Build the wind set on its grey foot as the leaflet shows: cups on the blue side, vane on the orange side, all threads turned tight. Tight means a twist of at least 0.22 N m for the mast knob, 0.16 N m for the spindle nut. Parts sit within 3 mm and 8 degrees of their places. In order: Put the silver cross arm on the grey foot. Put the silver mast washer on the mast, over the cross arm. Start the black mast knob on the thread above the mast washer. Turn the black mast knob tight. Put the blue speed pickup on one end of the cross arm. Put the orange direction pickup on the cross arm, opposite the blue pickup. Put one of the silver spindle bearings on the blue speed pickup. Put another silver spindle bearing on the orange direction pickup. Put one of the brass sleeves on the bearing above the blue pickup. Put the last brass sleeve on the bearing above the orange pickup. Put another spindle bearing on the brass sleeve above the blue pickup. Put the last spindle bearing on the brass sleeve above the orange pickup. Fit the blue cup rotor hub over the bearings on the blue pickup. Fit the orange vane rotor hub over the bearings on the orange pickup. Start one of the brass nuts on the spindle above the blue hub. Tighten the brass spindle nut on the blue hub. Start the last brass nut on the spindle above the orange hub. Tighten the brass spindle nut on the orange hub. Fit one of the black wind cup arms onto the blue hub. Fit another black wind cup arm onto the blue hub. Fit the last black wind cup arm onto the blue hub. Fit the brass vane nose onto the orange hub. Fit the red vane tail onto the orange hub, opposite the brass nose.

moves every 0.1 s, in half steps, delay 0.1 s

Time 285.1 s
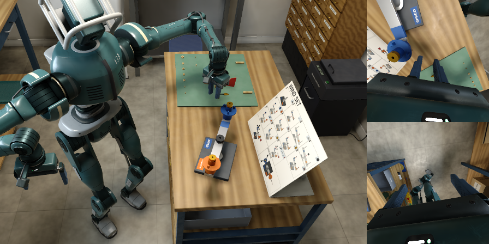C548 R396734392500600500402500481110e328708400 L541747518501600502425500566028e518699589

L510524603500446500500
L510526603500446500500
L508526603502448500500e432496557
L508524601502448500500e433496550
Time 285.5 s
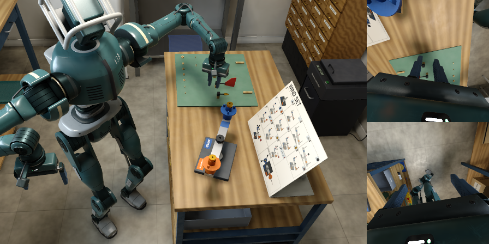C548 R396734392500600500402500481110e328708400 L543753540501600503405500532028e504698603

L508524601500448500500e431500545
L508524603500448500500
L508526603502448500500
L510526603502448500500
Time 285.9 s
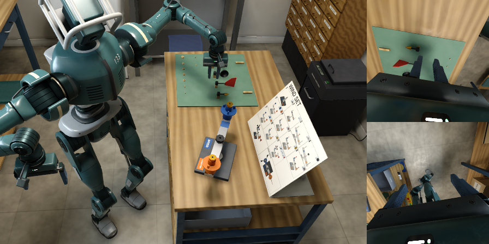C548 R396734392500600500402500481110e328708400 L544758561500600503400500494028e490697611

L508526601502448500500
L508524601500448500500
L508524603500448500500e463498512
L508526603502448500500e467502511
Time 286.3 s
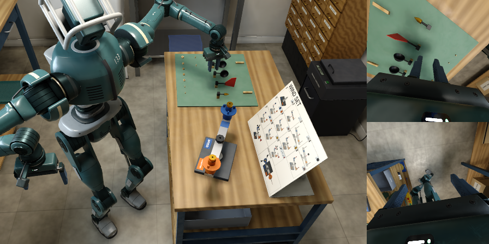C548 R396734392500600500402500481110e328708400 L546763583498600503410500457028e481696615

L508526601502448500500e475504508
L508524601500446500500
L508524601500446500500
L506524601500448500500
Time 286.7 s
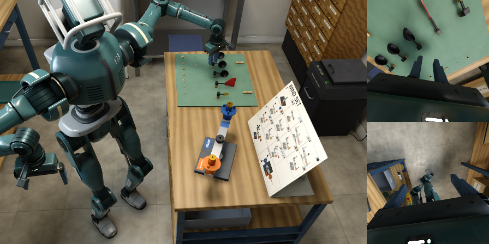C548 R396734392500600500402500481110e328708400 L548768604497600502433499426028e477696616

L508526601502448500500
L508526601502448500500
L508526601500448500500
L506526601500448500500e527520493
